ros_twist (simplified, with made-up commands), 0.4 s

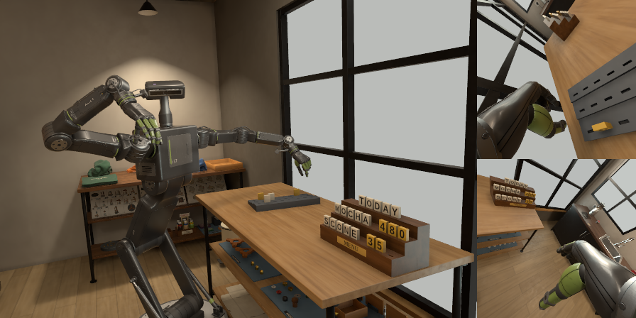R 303 -386 466, 0 0 -100, 100 0 0, 96, tips 15 -12 123, 21 106 124, 4 106 125, -13 107 122, -28 104 102. L 448 666 152, 18 16 -97, -83 55 -7, 19, tips 15 -23 125, 15 -71 126, 7 -43 74, -10 -40 66, -21 -39 59. Base. Camera 1221 -1219 566, -54 83 -15, 84 54 -6

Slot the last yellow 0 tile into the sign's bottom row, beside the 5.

right_twist: {linear: {x: -0.001, y: 0.000, z: 0.000}, angular: {x: 0.00, y: 0.00, z: 0.00}}
right_gripper: {position: 0.096}
right_thumb: {thumb_x: 0.000, thumb_y: 0.000, thumb_z: 0.000}
right_index: {index_x: 0.000, index_y: 0.000, index_z: 0.000}
right_middle: {middle_x: 0.000, middle_y: 0.000, middle_z: 0.000}
right_ring: {ring_x: 0.000, ring_y: 0.000, ring_z: 0.000}
right_little: {little_x: 0.000, little_y: 0.000, little_z: 0.000}
left_twist: {linear: {x: -0.088, y: -0.008, z: -0.071}, angular: {x: 0.00, y: 0.00, z: -0.35}}
left_gripper: {position: 0.019}
left_thumb: {thumb_x: 0.000, thumb_y: 0.000, thumb_z: 0.000}
left_index: {index_x: 0.000, index_y: 0.000, index_z: 0.000}
left_middle: {middle_x: 0.000, middle_y: 0.000, middle_z: 0.000}
left_ring: {ring_x: 0.000, ring_y: 0.000, ring_z: 0.000}
left_little: {little_x: 0.000, little_y: 0.000, little_z: 0.000}
cmd_vel: {linear: {x: 0.000, y: 0.000}, angular: {z: 0.000}}
